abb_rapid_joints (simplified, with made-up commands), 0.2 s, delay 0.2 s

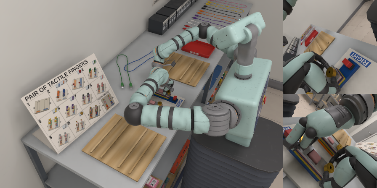R joints 88 54 -80 101 125 -56 -23, 472 -46 905, 0 0 -100, -6 100 0, 15, tips 14 20 91, 14 56 92, 6 38 53. L joints 85 40 -73 111 102 -60 10, 392 -49 904, 0 1 -100, 6 100 1, 13, tips 15 -21 91, 14 -56 92, 5 -38 53. Torso joints 210. Base. Camera 11 926 1847, 36 -64 -68, -87 -50 1
T_ROB_R: MoveAbsJ [88.1,53.8,-79.9,101.0,125.3,-56.0,-22.7], v10, fine, tool0;
T_ROB_R: g_MoveTo 14.9;
T_ROB_R: Set_thumb [13.9,19.7,90.9];
T_ROB_R: Set_index [14.2,56.3,92.2];
T_ROB_R: Set_middle [5.7,38.1,52.9];
T_ROB_L: MoveAbsJ [84.9,40.3,-73.5,111.3,101.9,-60.4,9.6], v10, fine, tool0;
T_ROB_L: g_MoveTo 13.3;
T_ROB_L: Set_thumb [14.5,-20.7,90.8];
T_ROB_L: Set_index [14.5,-55.7,92.0];
T_ROB_L: Set_middle [5.4,-37.5,52.8];
Set_torso [210.0];
Set_base [0.0,0.0,0.0];

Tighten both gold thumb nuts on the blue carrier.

T_ROB_R: MoveAbsJ [86.9,43.8,-74.6,84.7,147.8,-86.1,-51.6], v400, fine, tool0;
T_ROB_R: g_MoveTo 16.4;
T_ROB_R: Set_thumb [13.9,19.7,90.0];
T_ROB_R: Set_index [13.3,59.5,92.2];
T_ROB_R: Set_middle [5.7,37.8,59.1];
T_ROB_L: MoveAbsJ [86.5,40.8,-76.8,122.8,73.2,-70.0,68.9], v300, fine, tool0;
T_ROB_L: g_MoveTo 15.0;
T_ROB_L: Set_thumb [14.5,-20.2,90.2];
T_ROB_L: Set_index [14.2,-59.3,91.5];
T_ROB_L: Set_middle [5.4,-35.5,59.1];
Set_base [0.1,0.2,0.0];
